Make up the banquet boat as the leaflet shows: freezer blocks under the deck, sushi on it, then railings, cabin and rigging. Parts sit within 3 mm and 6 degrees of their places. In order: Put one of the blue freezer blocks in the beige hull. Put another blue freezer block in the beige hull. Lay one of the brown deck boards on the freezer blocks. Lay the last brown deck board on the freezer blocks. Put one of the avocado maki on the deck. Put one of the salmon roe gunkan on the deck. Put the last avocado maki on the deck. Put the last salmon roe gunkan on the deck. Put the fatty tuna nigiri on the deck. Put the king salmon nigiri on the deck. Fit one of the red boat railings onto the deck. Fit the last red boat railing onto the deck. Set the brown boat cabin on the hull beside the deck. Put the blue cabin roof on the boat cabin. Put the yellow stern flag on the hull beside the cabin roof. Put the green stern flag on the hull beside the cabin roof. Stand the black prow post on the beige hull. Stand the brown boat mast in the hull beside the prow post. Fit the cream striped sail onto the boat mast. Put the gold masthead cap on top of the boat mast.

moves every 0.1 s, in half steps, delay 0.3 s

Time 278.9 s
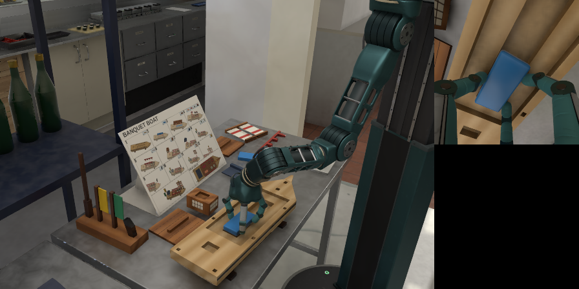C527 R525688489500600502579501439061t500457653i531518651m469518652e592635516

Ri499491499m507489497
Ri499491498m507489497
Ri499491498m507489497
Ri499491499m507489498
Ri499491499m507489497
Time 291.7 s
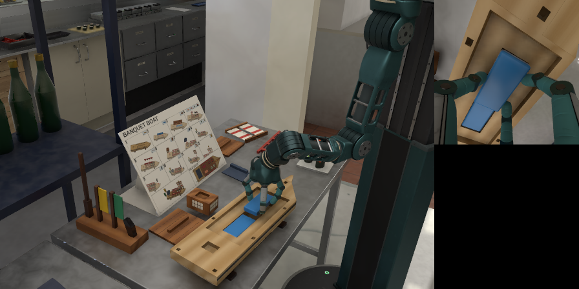C527 R541686511501600504579501439060t500456653i531518652m470518651e610641531

R498502497i496490498m503491498
R497500495i496490498m503490498
R498500497497500502500i496490498m503490498
R499502498495500503500i496490498m503491498
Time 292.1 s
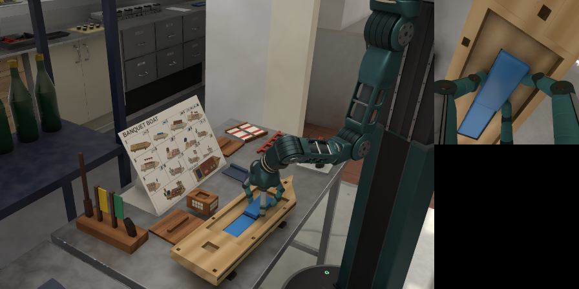C527 R541688511503600507580501439060t500456653i531518651m470518652e609641530

R501502502494500506500i496490498m503491498
R502502503494500506500i496490498m503491498
R502502503495500503500i496490498m503491498
R501502502497500502500i496490498m503491498
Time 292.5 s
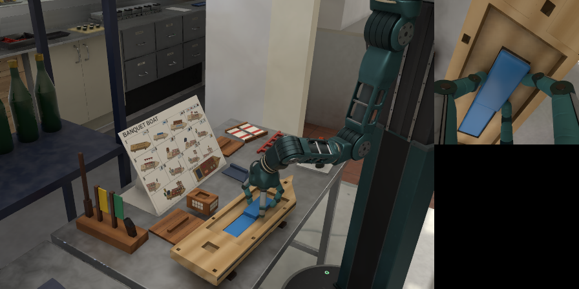C527 R541688510502600504580501439060t500456653i531518651m470517652e610641530

R500502500i496490498m503491498
Ri496490498m503491498
Ri496490498m503491498
Ri496490498m503491499
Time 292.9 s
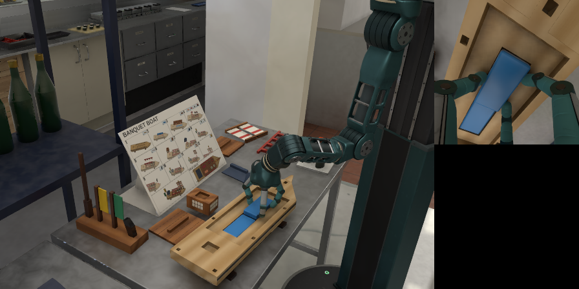C527 R541689510499600501580501439060t500456653i531518651m470518651e612642532

Rt500511498i496494499m503494499
Rt500504500i499497500m501498500
Rt500499500i501500500m499500500
Rt500499500i501501500m499501500
Rt500499500i502501500m498501500
Rt500499500i503502500m497502500
Rt500496499i507504500m493504500
Ri510506501m490506501
